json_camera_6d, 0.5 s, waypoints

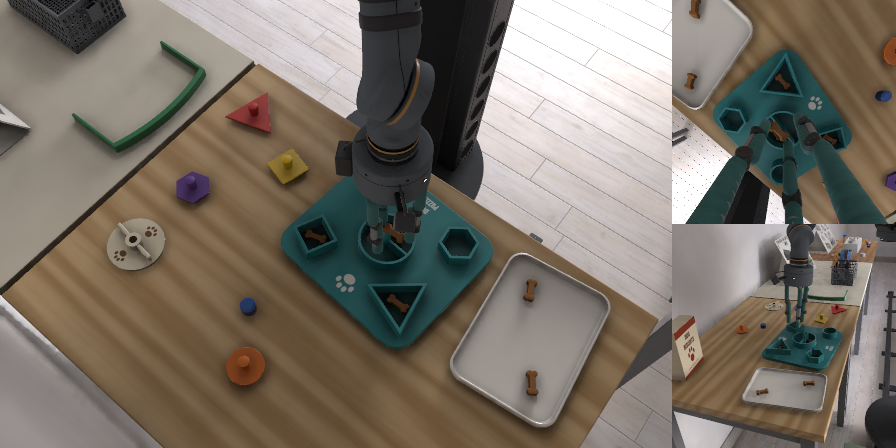R 79 12 987, 5 54 84, -65 66 -39, 42. Camera 996, -2 -47 -88
{"arm": {"position": [0.079, 0.012, 0.987], "rotation": [0.761, 0.523, -0.385, -0.647, 0.657, -0.387], "gripper": 0.042}}

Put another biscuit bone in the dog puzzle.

{"arm": {"position": [0.057, 0.016, 1.010], "rotation": [0.712, 0.610, -0.349, -0.702, 0.634, -0.324], "gripper": 0.003}}
